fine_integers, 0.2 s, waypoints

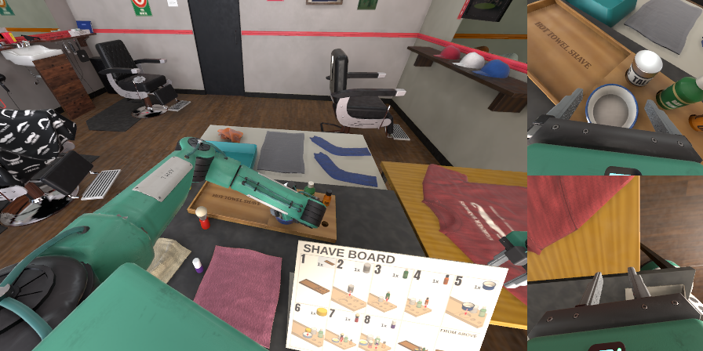R 630 -437 138, 0 0 -100, -92 -39 0, 45. L 638 189 74, 50 53 -69, 72 -69 -1, 110. Base. Head 27 41. Camera 132 36 698, 67 34 -66, 45 -89 0
63044,-43707,13807,-26182,17343,-63,4474,63780,18891,7378,-24145,-10333,-10371,11000,0,0,0,4635,7156

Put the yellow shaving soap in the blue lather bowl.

63032,-43728,13807,-26181,17342,-67,4474,63575,21334,10040,-24417,-10436,-9938,11000,18,-4,-4,4607,7156
